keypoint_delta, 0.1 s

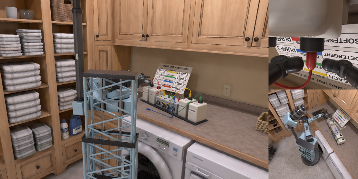R 205 505 2106, 93 31 21, -22 -1 98, 29, tips 0 -28 157, 30 119 162, 0 24 160, -30 115 165. Base. Camera 1669, 1 27 96, 100 -2 0

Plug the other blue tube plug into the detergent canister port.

R486492497500499505502499496t500502500i500506496m500500500r500505496 B500500500
